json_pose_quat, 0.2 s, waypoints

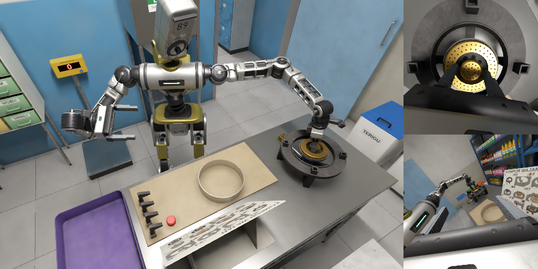R 410 -118 402, -6 99 -10, 96 3 -28, 110. L 322 668 146, 9 15 -98, 85 -52 0, 60. Base. Camera 1018 111 946, -70 2 -71, 4 100 -1
{"right": {"position": [0.410, -0.118, 0.402], "rotation": [0.549, -0.580, -0.460, -0.387], "gripper": 0.110}, "left": {"position": [0.322, 0.668, 0.146], "rotation": [0.043, -0.868, -0.488, -0.076], "gripper": 0.060}, "base": [0.000, 0.000, 0.000]}

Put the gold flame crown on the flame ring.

{"left": {"position": [0.322, 0.666, 0.160], "rotation": [0.042, -0.872, -0.481, -0.077]}}
